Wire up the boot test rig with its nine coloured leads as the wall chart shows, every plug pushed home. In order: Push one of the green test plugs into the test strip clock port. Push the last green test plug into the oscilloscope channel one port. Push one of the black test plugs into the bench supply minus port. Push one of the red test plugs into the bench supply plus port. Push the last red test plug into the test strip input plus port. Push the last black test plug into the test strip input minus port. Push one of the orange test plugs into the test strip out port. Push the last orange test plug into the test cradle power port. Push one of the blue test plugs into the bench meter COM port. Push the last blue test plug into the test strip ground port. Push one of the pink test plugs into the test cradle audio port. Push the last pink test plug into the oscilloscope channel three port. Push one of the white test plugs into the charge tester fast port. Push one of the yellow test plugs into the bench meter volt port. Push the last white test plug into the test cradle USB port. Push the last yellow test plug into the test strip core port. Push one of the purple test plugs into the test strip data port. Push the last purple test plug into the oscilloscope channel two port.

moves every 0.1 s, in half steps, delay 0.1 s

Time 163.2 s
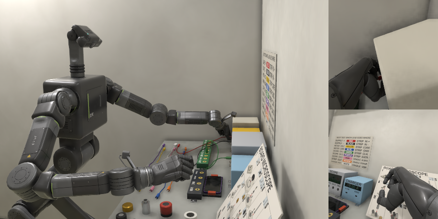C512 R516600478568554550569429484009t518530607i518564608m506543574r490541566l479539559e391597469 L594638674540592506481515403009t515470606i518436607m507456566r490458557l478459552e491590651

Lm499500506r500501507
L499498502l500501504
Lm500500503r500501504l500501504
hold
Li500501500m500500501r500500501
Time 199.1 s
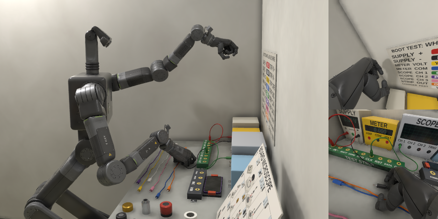C512 R522647612509588547597504474023t517519606i517572607m506543575r490540566l478539559e442623538 L590520646539590482411532469008t518470606i518436608m506457574r490460566l478461559e495533676

R498486502
R498486502500498500500t500504500i501495499
R500492500500496500500t500505500
R500498500502492502500i500495500
R500500502502490502500t500503500i500496500
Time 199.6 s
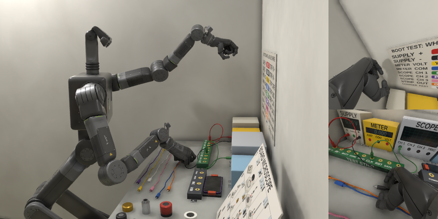C512 R522645612508588547597504476018t517523606i517569607m506543575r490540566l478539559e443622537 L590519646539590482411533469008t518470606i518436608m506457574r490460566l478461559e495533677

R500500502500490502500i500496500
R500500502500492502500t500502500
R500500502502492502500t500503500
R498500502502492502500t500503500
R498502500t500501499i500497499m500500499
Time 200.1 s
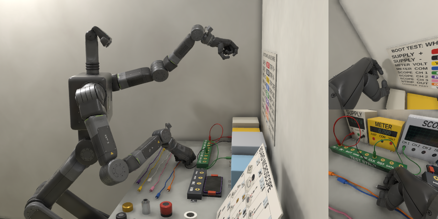C512 R522645612502587549598506484011t517528606i518565607m506543574r490540566l478539559e445621535 L590520646539590482411533469008t518470606i518436608m506457574r490460566l478461559e495533677

R498506500500498500500t500499500i500499500m501500500
R498510502t501500500i500499500
R498510502t501505499i501496499m500500498r500501498l501500499
R498506500t500501500i500500501m499500500r500501500l501500501
R498504500t500503499i500497499m500500499l501500500
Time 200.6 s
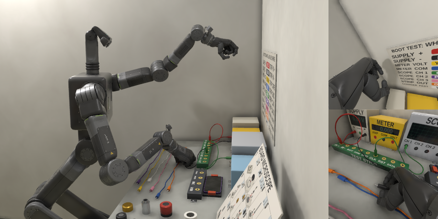C512 R522647613501587549599507486008t518530606i518563607m507543574r490540565l478539559e445620534 L590519646539590482411533469008t518470606i518436608m506457574r490460566l478461559e495533677

Rt500499501i499502501m500500501l500500501
Ri499503502r500500501
hold
Ri499504502
Ri499504502
R498506500i499504503
